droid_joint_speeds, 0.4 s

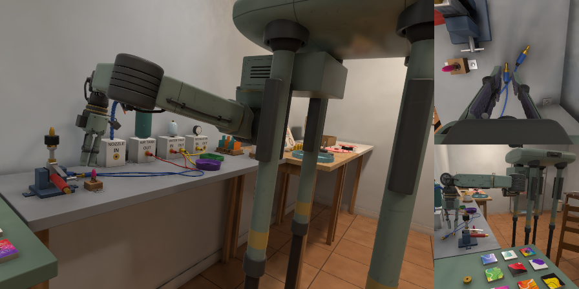R joints -82 102 87 105 88 93 72, 657 283 59, 2 18 -98, 100 -8 0, 21. Torso joints 618. Base. Camera -146 640 259, 61 -78 -14, -77 -63 9

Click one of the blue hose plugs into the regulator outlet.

[-0.03, -0.09, 0.11, -0.04, 0.12, -0.10, 0.11, 0.83, 0.000, 0.000, 0.000, 0.000]
